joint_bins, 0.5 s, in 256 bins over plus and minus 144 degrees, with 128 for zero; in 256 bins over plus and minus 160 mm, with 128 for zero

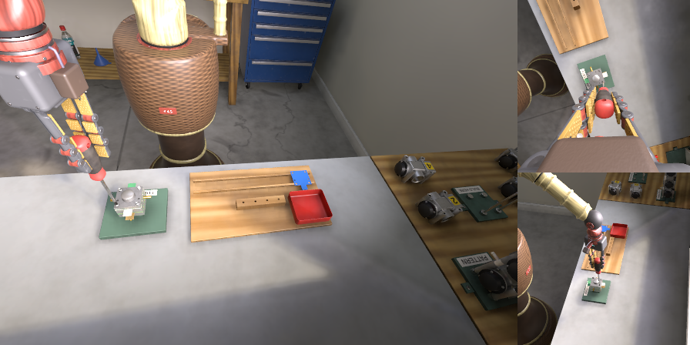R joints 5 15 25 87 1 50 -84, 633 -52 253, 4 1 -100, 98 -20 4, 31. Torso joints 263. Camera 952 172 601, -61 17 -77, 12 98 13

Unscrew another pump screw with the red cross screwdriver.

128 128 128 127 129 130 95 42 128
